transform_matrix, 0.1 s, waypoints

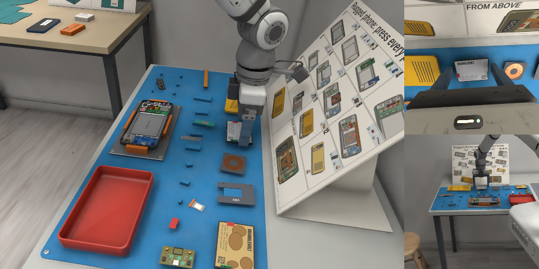R 700 155 26, -1 -1 -100, -26 -97 1, 84. Camera 502 -311 407, 17 75 -64, 98 -18 5
matrix: 0.966 -0.258 -0.005 0.700 -0.258 -0.966 -0.006 0.155 -0.004 0.007 -1.000 0.026; gripper: 0.084

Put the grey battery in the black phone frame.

matrix: 0.964 -0.265 -0.004 0.700 -0.265 -0.964 -0.006 0.155 -0.003 0.007 -1.000 0.022; gripper: 0.083
